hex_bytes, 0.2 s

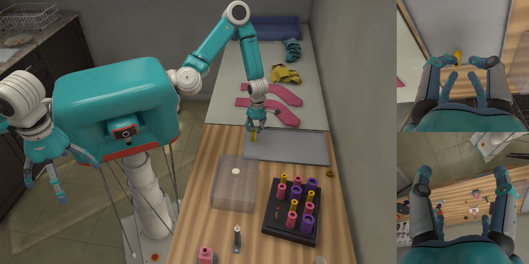R -345 483 436, 0 100 0, 95 0 32, 126, tips 0 -73 123, 72 0 123, 0 72 123, -72 0 123. L 186 873 998, 0 100 0, 42 0 -91, 33, tips 0 23 123, 23 0 123, 0 -23 123, -23 0 123. Base. Camera 969, -5 66 75, 100 8 0

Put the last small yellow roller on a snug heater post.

80080080080080080000080080080080080080080080080080080080081C76B858800800800BB3800800800800800800800800800800800800800800800
